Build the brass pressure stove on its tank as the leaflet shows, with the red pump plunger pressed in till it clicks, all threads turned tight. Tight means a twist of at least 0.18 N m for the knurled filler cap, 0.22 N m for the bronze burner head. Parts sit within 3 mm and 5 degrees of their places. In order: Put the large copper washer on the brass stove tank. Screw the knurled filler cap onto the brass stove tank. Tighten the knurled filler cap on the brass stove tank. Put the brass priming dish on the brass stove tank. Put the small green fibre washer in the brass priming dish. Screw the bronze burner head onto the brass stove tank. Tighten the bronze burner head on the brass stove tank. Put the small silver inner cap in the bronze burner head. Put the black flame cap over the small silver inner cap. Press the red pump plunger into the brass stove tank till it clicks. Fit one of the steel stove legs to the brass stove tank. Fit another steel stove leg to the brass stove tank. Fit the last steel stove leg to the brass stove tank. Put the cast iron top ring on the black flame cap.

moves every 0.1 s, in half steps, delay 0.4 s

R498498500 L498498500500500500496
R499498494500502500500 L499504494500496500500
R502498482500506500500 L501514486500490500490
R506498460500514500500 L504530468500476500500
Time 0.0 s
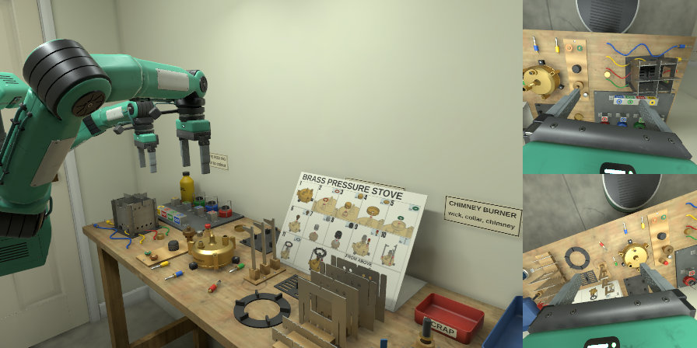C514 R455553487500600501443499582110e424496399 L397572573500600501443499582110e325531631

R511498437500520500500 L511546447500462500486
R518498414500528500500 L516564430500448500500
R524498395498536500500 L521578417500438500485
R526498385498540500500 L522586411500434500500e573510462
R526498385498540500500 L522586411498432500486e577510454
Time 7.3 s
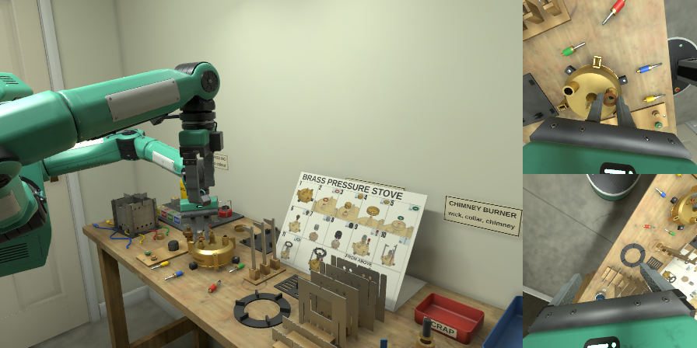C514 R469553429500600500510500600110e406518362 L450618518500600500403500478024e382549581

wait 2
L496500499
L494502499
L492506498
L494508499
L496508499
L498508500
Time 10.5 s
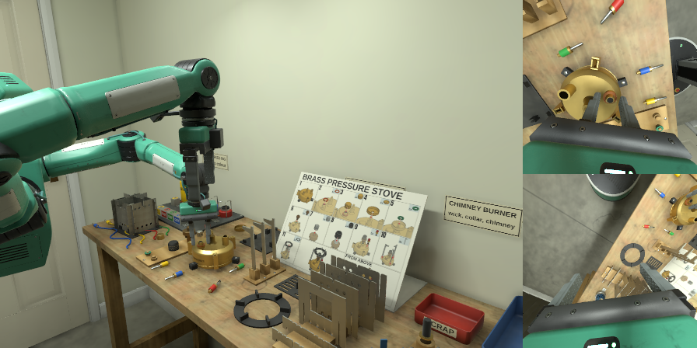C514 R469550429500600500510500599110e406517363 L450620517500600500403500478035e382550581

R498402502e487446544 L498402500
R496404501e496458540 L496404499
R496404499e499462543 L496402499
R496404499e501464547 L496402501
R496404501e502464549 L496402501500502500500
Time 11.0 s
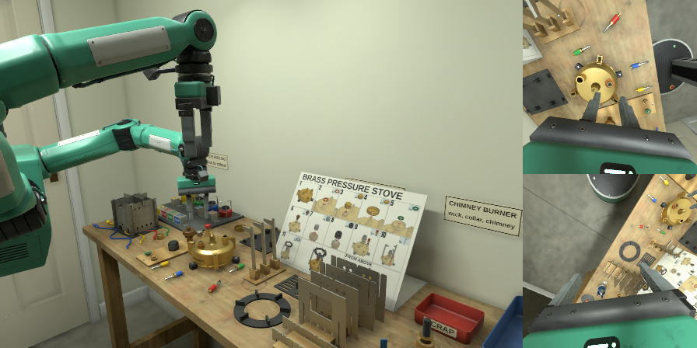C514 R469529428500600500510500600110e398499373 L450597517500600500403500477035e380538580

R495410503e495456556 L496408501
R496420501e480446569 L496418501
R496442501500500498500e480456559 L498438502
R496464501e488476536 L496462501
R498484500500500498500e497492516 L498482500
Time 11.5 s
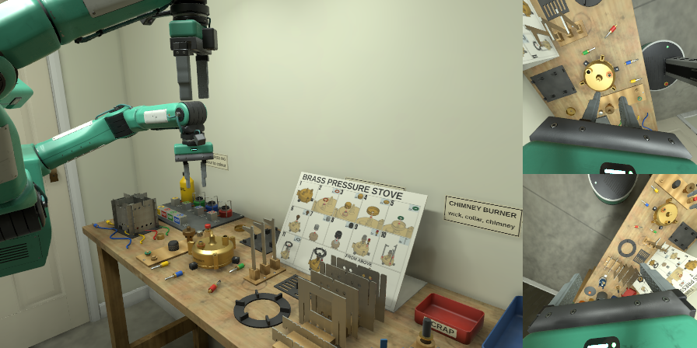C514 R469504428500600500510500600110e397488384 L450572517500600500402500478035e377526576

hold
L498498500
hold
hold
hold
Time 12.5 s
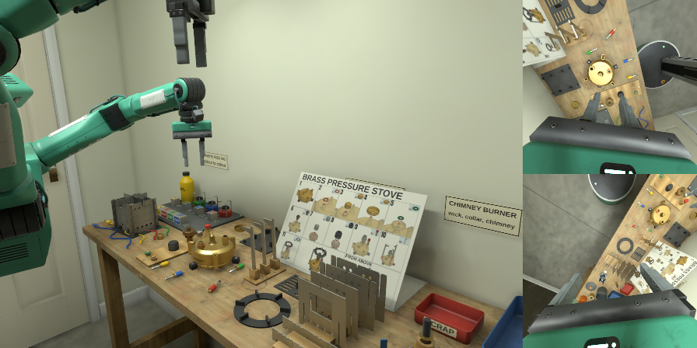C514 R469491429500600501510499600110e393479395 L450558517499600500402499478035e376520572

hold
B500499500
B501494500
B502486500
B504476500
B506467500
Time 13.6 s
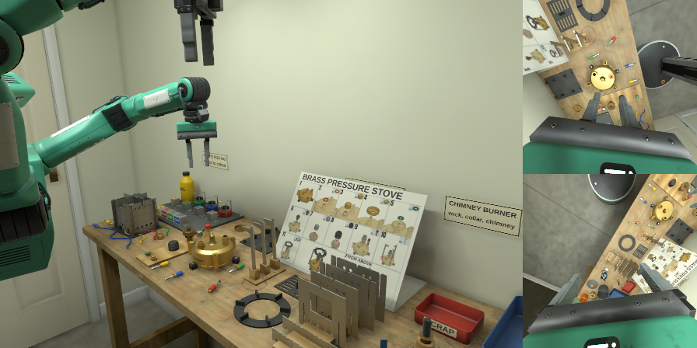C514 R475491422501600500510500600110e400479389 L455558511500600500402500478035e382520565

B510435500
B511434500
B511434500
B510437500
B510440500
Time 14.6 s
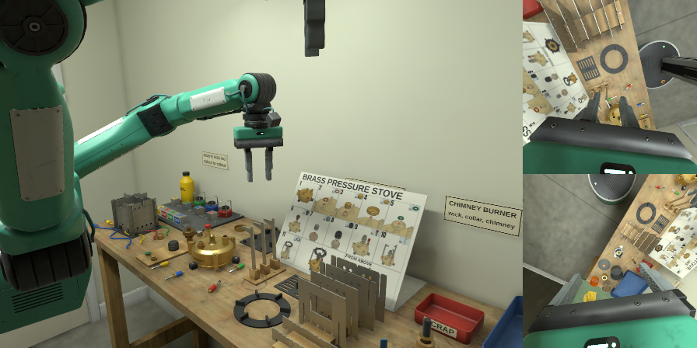C514 R520491376500600501510499600110e443479343 L500558464499600501402499478035e426520520

B504480500
B502490500
hold
hold
hold
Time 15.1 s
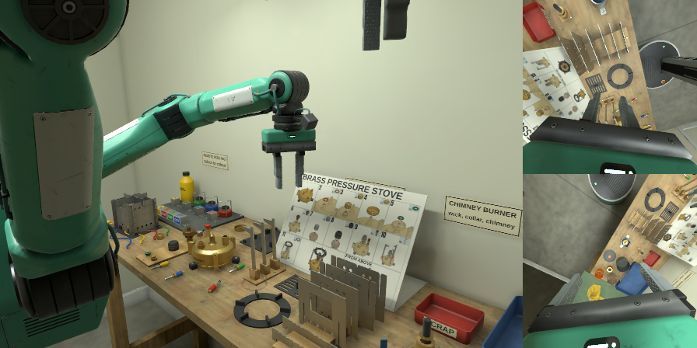C514 R535491359500600501510499600110e458479327 L516558448499600501402499478035e441520504

hold
hold
L498500498
hold
hold
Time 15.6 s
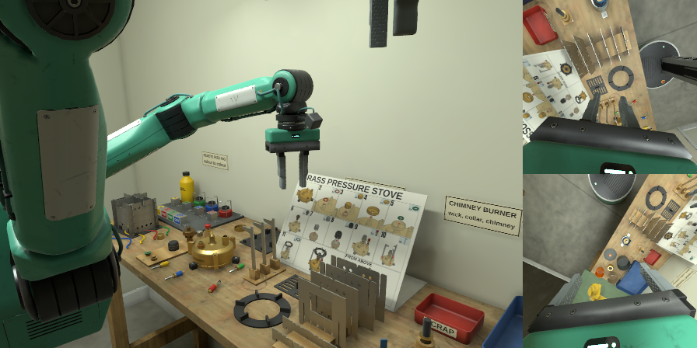C514 R536491358501600500510500600110e460479325 L517558447500600500402500478035e443520502

hold
hold
L488502510500496500500
L477508522500492500500
L459518543500486500500
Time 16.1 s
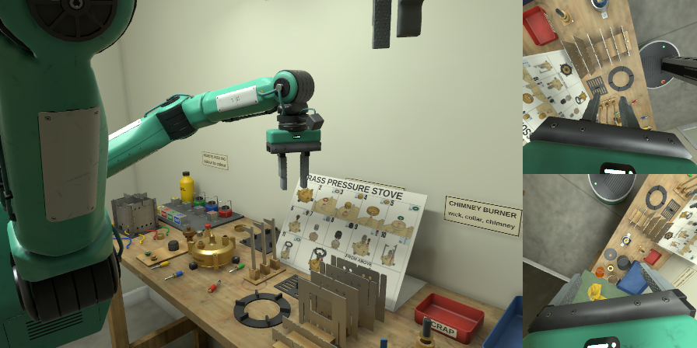C514 R537491358500600501510499600110e461479325 L517558447499600501402499478035e443520502

L440526561500478500500
L427532579500472500500
L419538587500468500500
L414540591500466500500
L412540590500466502503e423510597
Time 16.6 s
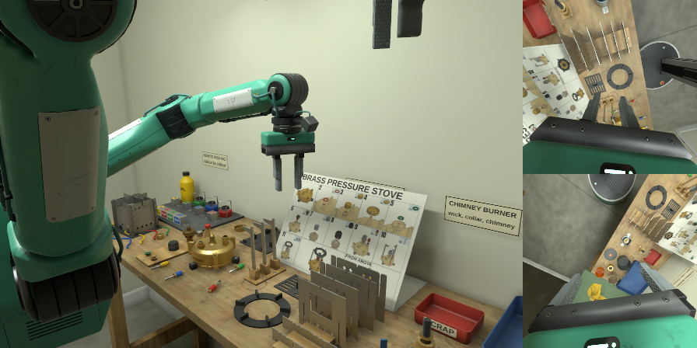C514 R537491358500600501510499600110e461479325 L513560451499600501404500473035e441520509

L414540591500468502500e416510589
L414540593500468500500
L414540593500466500500
L414540591500466502500
L414542591500466502500
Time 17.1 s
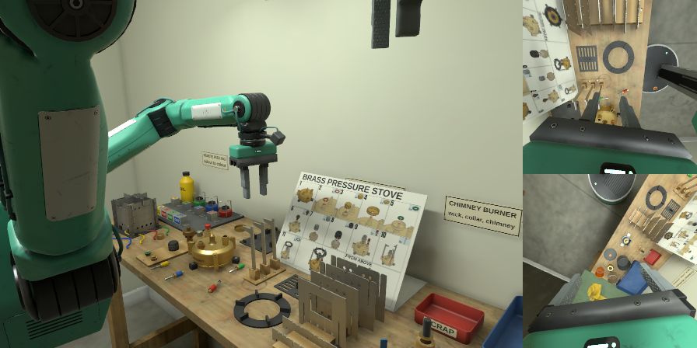C514 R537491358500600501510499600110e461479325 L493570473500600500415500447038e423522536

L414542591500468500500e396526558
L414542591500468500500e390526551
L414540591500466500500
L414540591500466502500
L416540591502468502500
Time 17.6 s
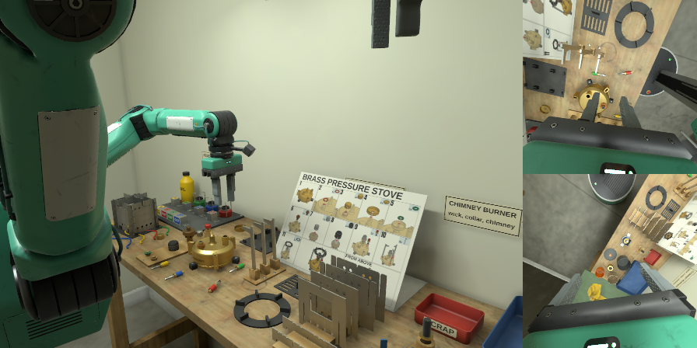C514 R537491358500600501510499600110e461479325 L471582498500600500436500424038e398528557

L416542589502468502500e385540521
L416542589500468500503e383540511
L416540589500466500500e383546505
L414540591502466500500e387544495
L416540591502466500500
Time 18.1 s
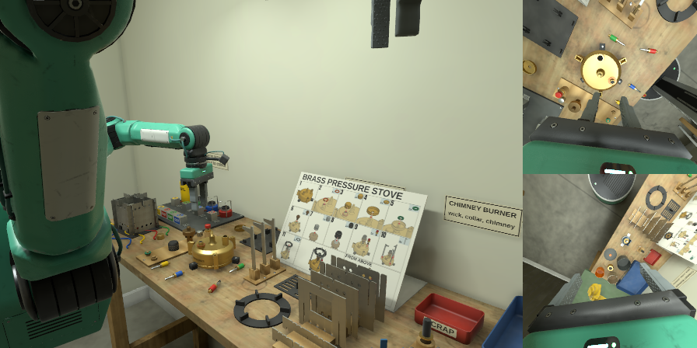C514 R537491358500600501510499600110e461479325 L449593522500600500461500408038e367538568

L416540589500468500500
L416542589500468500500
L418542589502468500500
L424546584502468502500
L432552574502472502500
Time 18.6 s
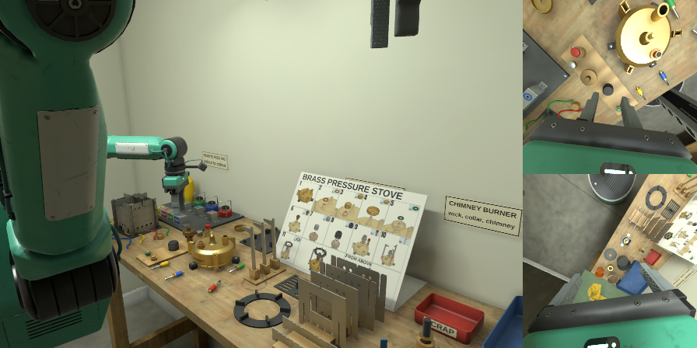C514 R537491358500600501510499600110e461479325 L427604546500600500491500400041e336549568

L450562553502480500500
L469566530502488500500
L485552513500494500500
L495534503
L498516500
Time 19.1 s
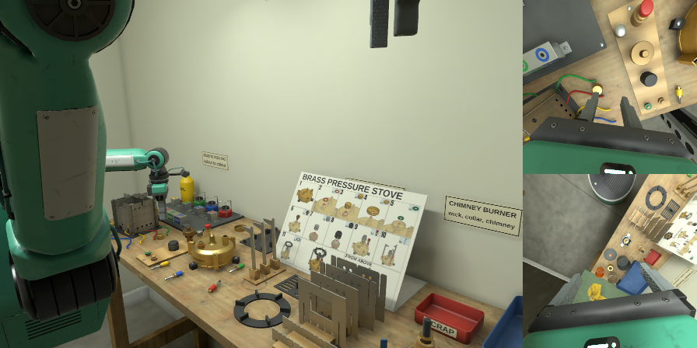C514 R536491358500600501510499600110e461479325 L406617569500600499519499402041e313561561

L500506498
hold
hold
L498498498
hold
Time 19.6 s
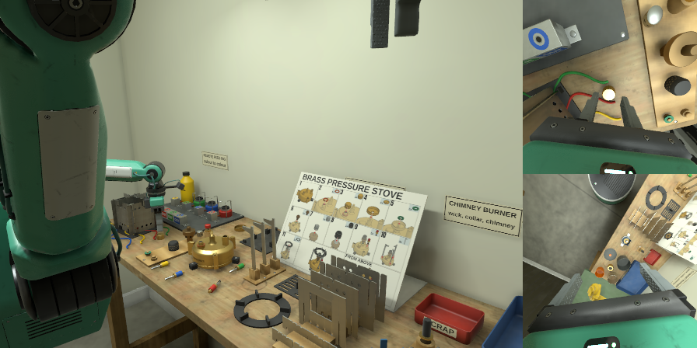C514 R537491358500600500510499600110e461479325 L402629573500600499525499403041e310563560

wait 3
L501498496
hold
L501498496
hold
hold
L496508499
L494518501502500500500
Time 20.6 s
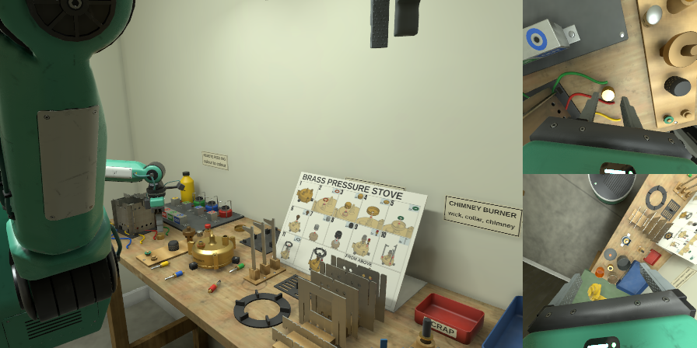C514 R537491358500600500510499600110e461479325 L402629573500600500525500403041e310563560

L494526501
L496528501
L498526500
L498522498
L498512498
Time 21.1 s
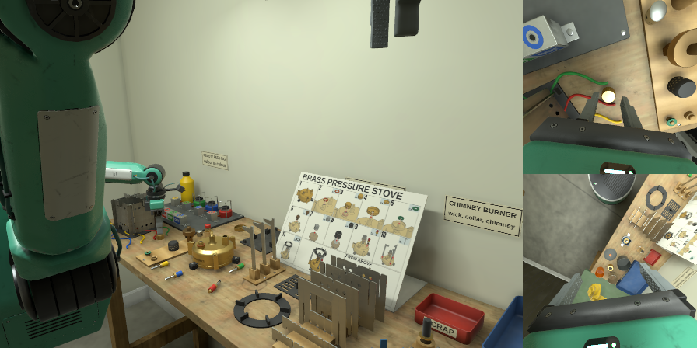C514 R537491358500600501510499600110e461479325 L402632573500600500525500403041e310563560

hold
hold
L498498498500500498478
hold
hold
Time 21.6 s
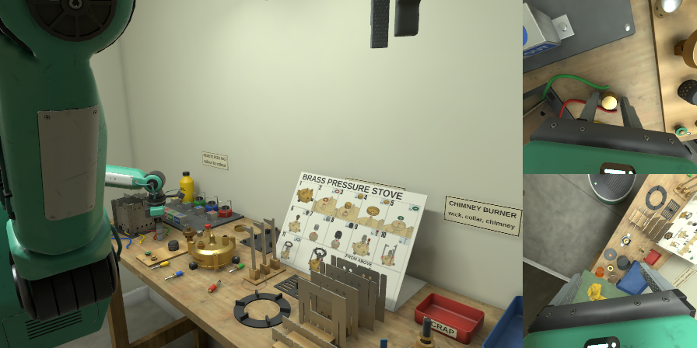C514 R537491358500600500510499600110e461479325 L401638573500600500525500403041e311563560

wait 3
L500486500
L500472498
L503450495500496500500
L506434489500492500500
L515426478500484500500
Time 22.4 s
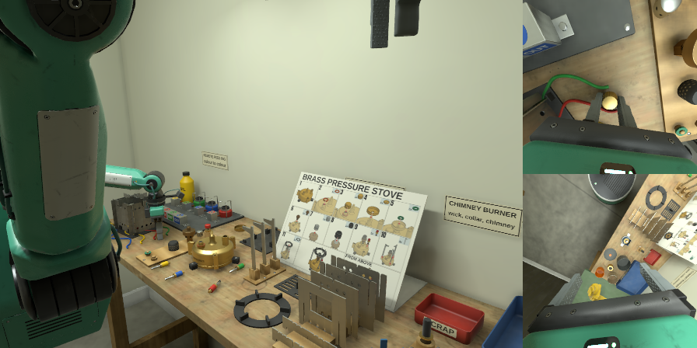C514 R537491358500600500510499600110e461479325 L401638573501600500525500403028e310564560

L525426466500474502500e522482511
L543434448500456502500e541474519
L557448432500442502500e560466527
L568466418500432500500
L573478411500424500500
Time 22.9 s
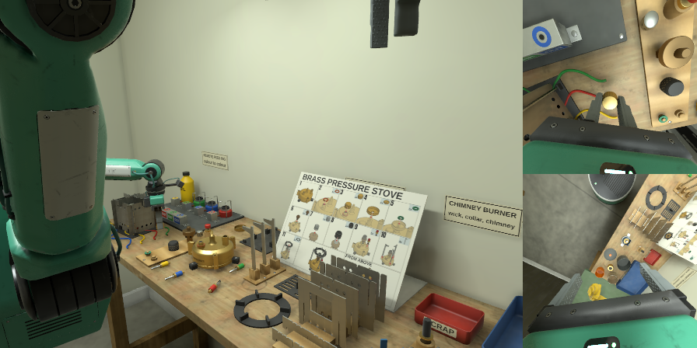C514 R537491358500600500510499600110e461479325 L403625571501600500531500405028e310563560

L576486407500420500500
L576486407498420500500
L576486407498420500500e613458517
L577486405500420500500
L577486405500418500500
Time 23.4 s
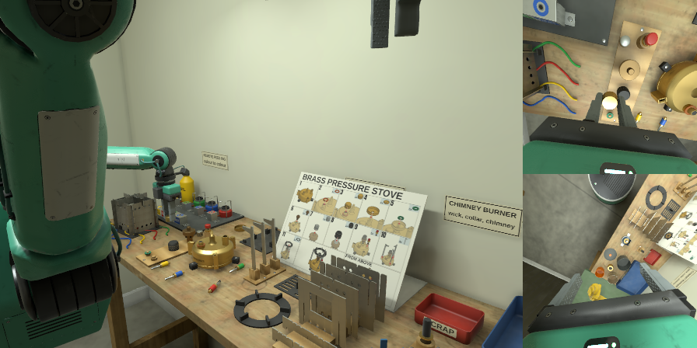C514 R537491358500600500510499600110e461479325 L419613553500600501575501434028e326554566

L574490409500422500500
L562506425500434500500
L547522442500448500500
L525528468498470498500e546500493
L506522489498488498500
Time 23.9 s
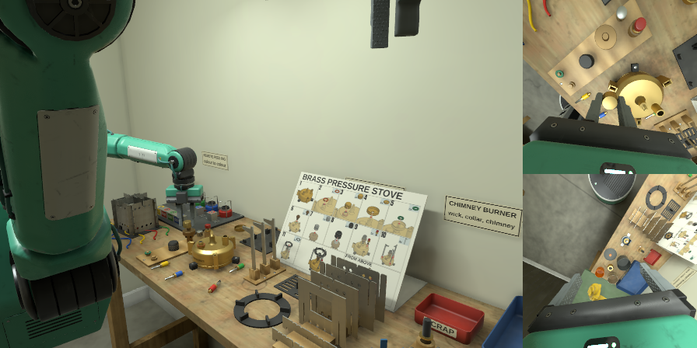C514 R537491358500600500510499600110e461479325 L439610529499600502600501501028e357544570

L498514500
hold
L498502500
hold
hold
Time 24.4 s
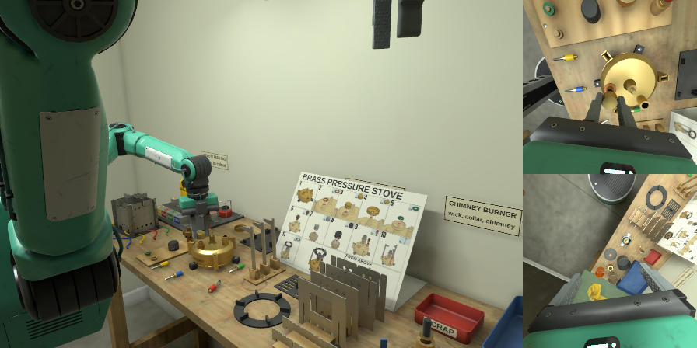C514 R537491358500600501510499600110e461479325 L450615516499600501592500539028e375542568

hold
hold
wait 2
L498500502
hold
hold
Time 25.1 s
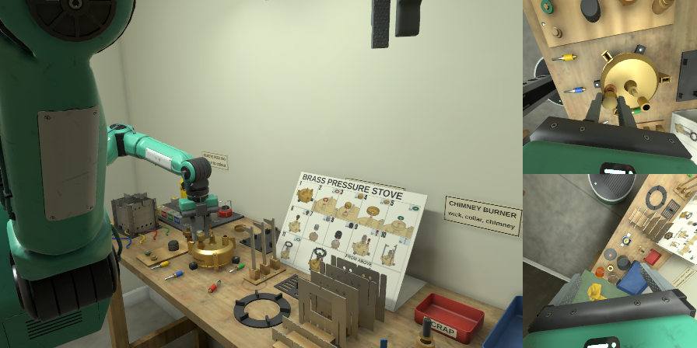C514 R537491358500600501510499600110e461479325 L450616516499600501592500539028e376543568

hold
L496498501
L495500503
L495502505
L495506505
L495506505
L497506504502500498500
L498508502
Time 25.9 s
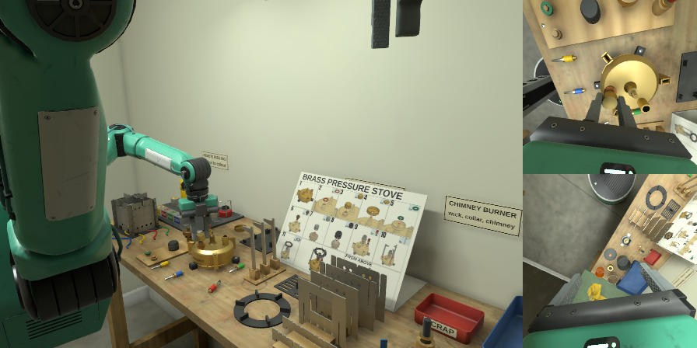C514 R537491358500600501510499600110e461479325 L450616517499600501592500539028e375543568

L498508500
L498508500
L498508502
L498506502
L498498500
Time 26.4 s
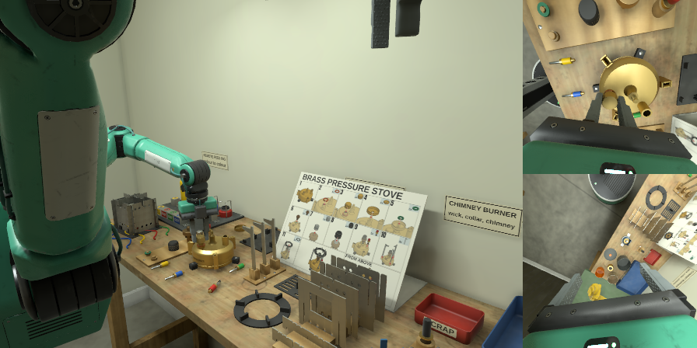C514 R537491358500600501510499600110e461479325 L450618518500600502592499539028e374544569

hold
hold
hold
hold
L498498502
L498498502500504500500
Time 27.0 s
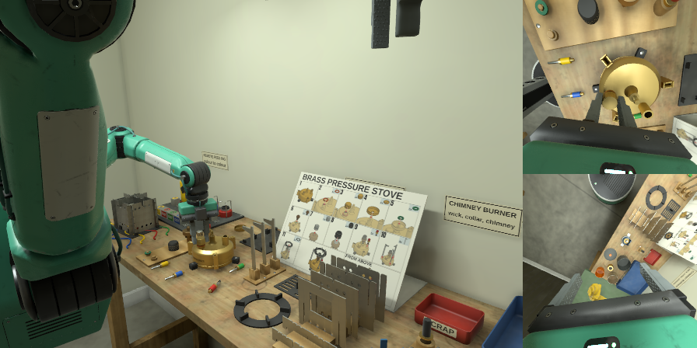C514 R537491358500600501510499600110e461479325 L450619518500600502592500539028e375545569

L498498502498542500500
L498498502498588500500
L498498502498612500500e498506502
L498498502498618500500
L498498502500618500500
L498498502500618498500e500504500
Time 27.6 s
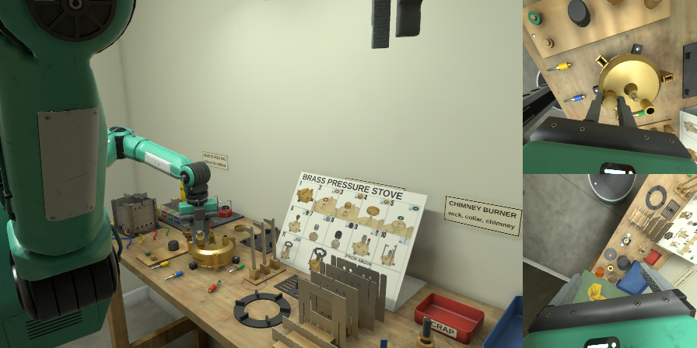C514 R537491358500600501510499600110e461479325 L450619518500600501598500519028e374545569

L498498502500618498500
L498498502500618498500
L498498502500618498500e502508500
L498498502500618498500
L498498502500616498500e500502500
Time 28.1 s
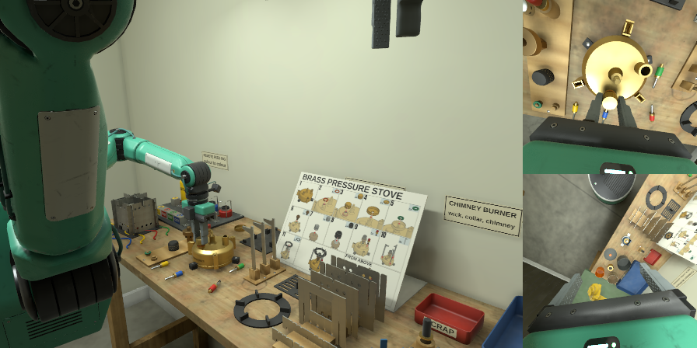C514 R537491358500600501510499600110e461479325 L450619517500600500564500424028e374547569

L498498502500618498500
L498498502500618500500
L498498502500618500500e502502500
L498498502500618498500
L498498502500616498500
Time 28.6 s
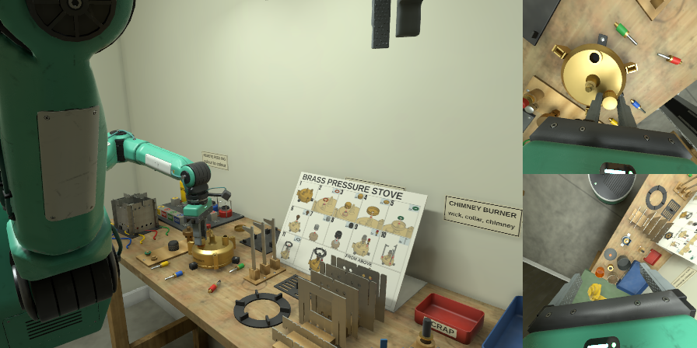C514 R537491358500600501510499600110e461479325 L450620517500600500464500407028e374548569

L498498502500618498500e500504500
L498498502500618498500
L498498502500618498500e500502500
L498498502500618498500
L498498502500616498500e500502500
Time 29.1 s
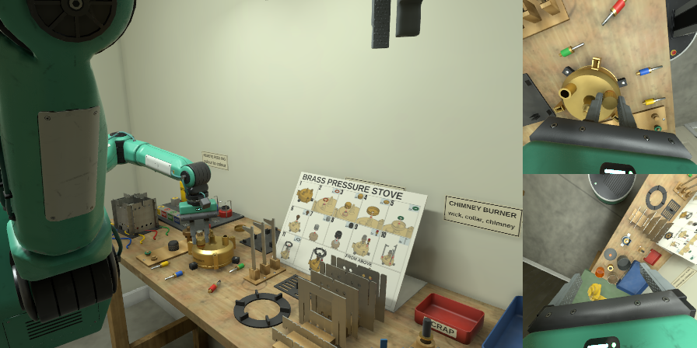C514 R537491358500600501510499600110e461479325 L450620517500600500401500486028e374550570

L498498502500616498500
L498498502500616498500
L498498502500618498500e498502502
L498498502498618498500
L498498502500612498500
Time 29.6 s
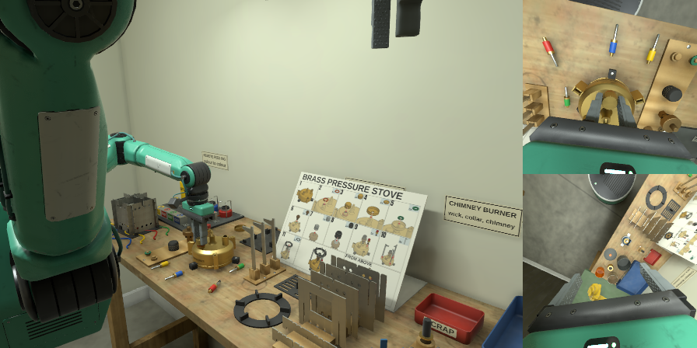C514 R537491358500600501510499600110e461479325 L450620517499600501441499581028e374551570

L498498502500574500500
L498498502500530500500
hold
hold
L498498502500500500510
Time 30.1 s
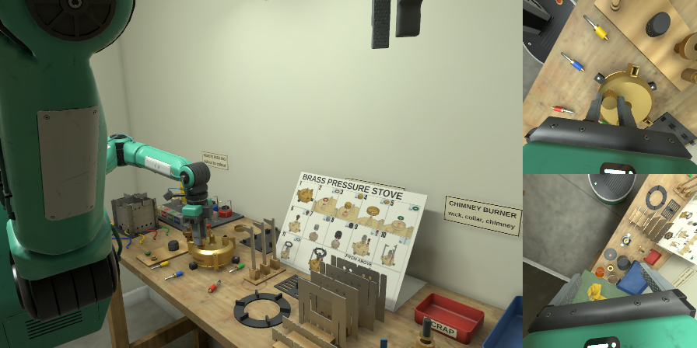C514 R537491358500600501510499600110e461479325 L450620517500600501538500593028e373552570

L498498502500500500509
hold
hold
L498498500500476500500e502492498
L498498498500430500500
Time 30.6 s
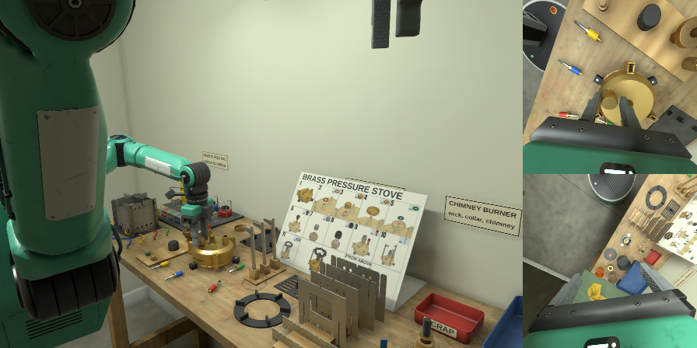C514 R537491358500600501510499600110e461479325 L450620518500600500544500590038e373552570

L500498498500394500500
L498500498500378500500e504496499
L498500500500378500500
L498498500500378500500
L498498500500376500500e502494498
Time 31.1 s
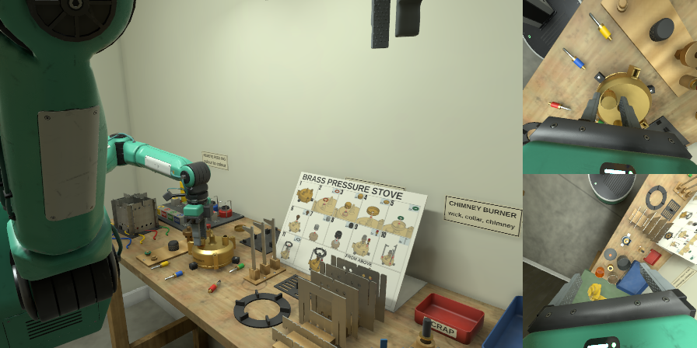C514 R537491358500600501510499600110e461479325 L450620518500600500512500599037e373551570

L498498500500376500500
L498498500498376500500
L498500500498376500500e500498500
L498500500500378500500
L498498500500378502500
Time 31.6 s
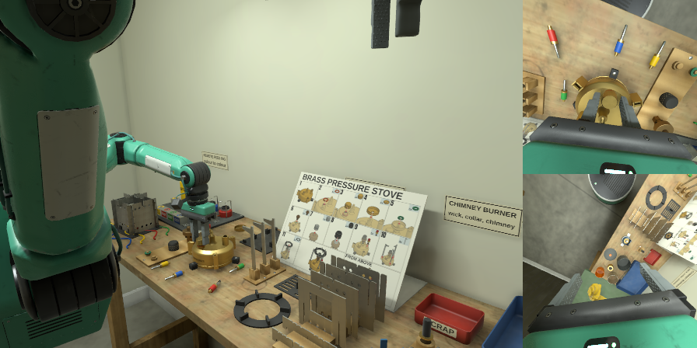C514 R537491358500600501510499600110e461479325 L450620518500600501416500554037e374550570

L498498500500376502500e502492498
L498498500500376500500
L498498500500378500500
L498498500500378500500e500494500
L498498500500376500500
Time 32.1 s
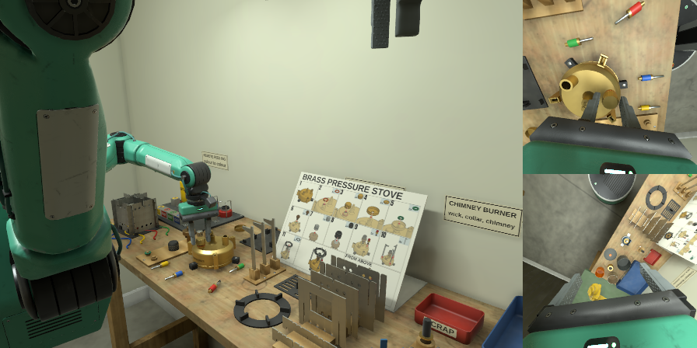C514 R537491358500600501510499600110e461479325 L450620518500600500415500448037e374550570

L498498500500378500500
L498500500500376500500e502494498
L498500500500376502500
L498498500500378502500
L496498499500378500500
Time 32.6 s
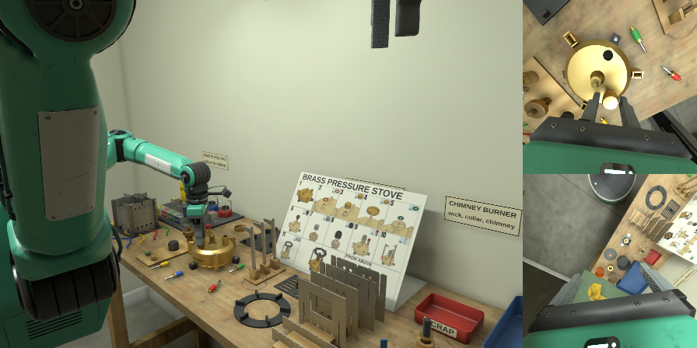C514 R537491358500600501510499600110e461479325 L450620518500600500509500400037e374548569

L496498499500376500500e500490498
L498498500500376500500
L500498500500378502500
L498498500500378502500
L498500500500398500500e502492498
